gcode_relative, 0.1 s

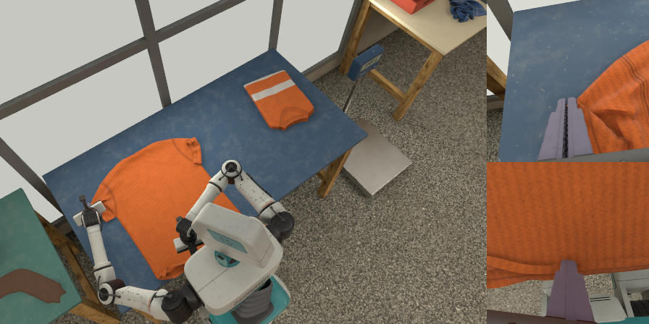R 236 67 18, -16 4 -99, -27 -96 0, 0. L 730 331 30, 66 -2 -75, -3 -100 0, 2. Base. Camera -229 217 1684, 37 -32 -87, -62 -79 3

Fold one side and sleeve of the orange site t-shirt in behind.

T1 G91 G1 X-2.5 Y0.9 Z0.1 A0.0 B0.0 C-0.3 S0.2
T2 G91 G1 X-0.1 Y1.2 Z0.2 A0.0 B0.0 C0.0 S0.0
